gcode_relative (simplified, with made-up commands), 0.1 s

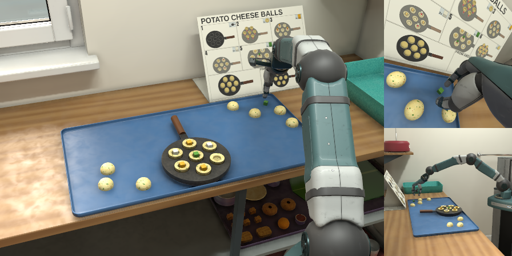R 477 -599 78, 11 6 -99, 40 -92 -1, 16, tips 15 25 124, 15 68 125, 6 44 74. Base. Camera -2 562 775, 46 -68 -57, -83 -56 1

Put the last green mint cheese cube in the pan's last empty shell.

G91 G1 X-0.9 Y-8.7 Z-7.5 A0.3 B-0.1 C-0.4 S15.7
